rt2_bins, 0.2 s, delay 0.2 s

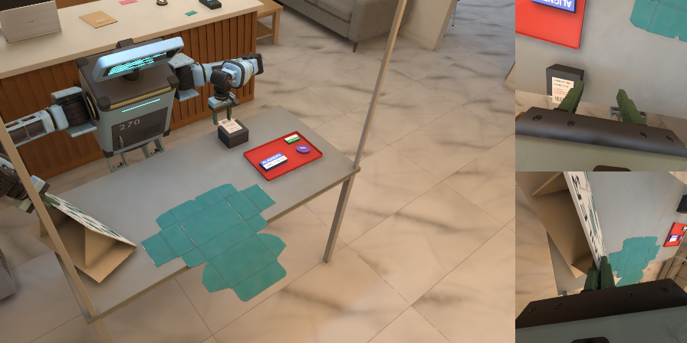R 432 -458 1081, -2 51 -86, -33 81 49, 3. L 307 304 1060, 1 0 -100, 0 -100 0, 60. Base. Camera 1581 -467 2178, -57 44 -70, 58 81 4

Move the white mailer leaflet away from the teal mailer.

0 128 116 121 129 128 119 255 128 128 128 128 128 128 116 128 128 128
